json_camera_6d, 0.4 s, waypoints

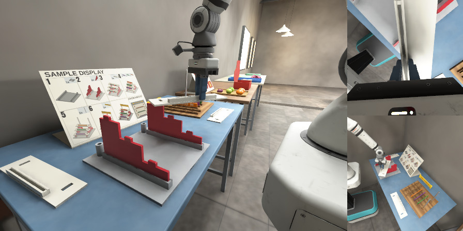R 92 -69 543, -1 94 33, -39 -31 87, 15. Base. Camera 1100, 1 -95 -32
{"arm": {"position": [0.092, -0.069, 0.543], "rotation": [-0.919, 0.123, -0.373, -0.393, -0.306, 0.867], "gripper": 0.015}, "base": [0.000, 0.000, 0.000]}

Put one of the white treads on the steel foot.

{"arm": {"position": [0.069, 0.001, 0.477], "rotation": [-0.640, 0.243, -0.729, -0.768, -0.214, 0.604], "gripper": 0.000}, "base": [0.000, 0.000, 0.000]}
